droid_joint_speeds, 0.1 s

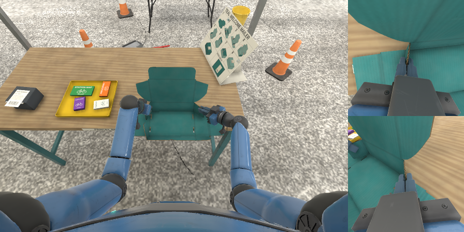R joints 11 8 80 61 -58 -77, 618 -149 861, 64 63 -43, 71 -71 2, 6. L joints -5 13 90 7 -76 -11, 612 142 857, 44 -16 -88, -29 -96 3, 6. Torso joints 697. Base. Head 0 57. Camera 98 0 1609, 54 0 -84, 0 -100 0

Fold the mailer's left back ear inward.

[0.01, -0.02, -0.06, 0.13, 0.08, -0.21, 1.00, -0.41, -0.01, -0.01, -0.80, 0.05, 1.42, 1.00, 0.000, 0.000, 0.000, 0.00, 0.00, 0.00]
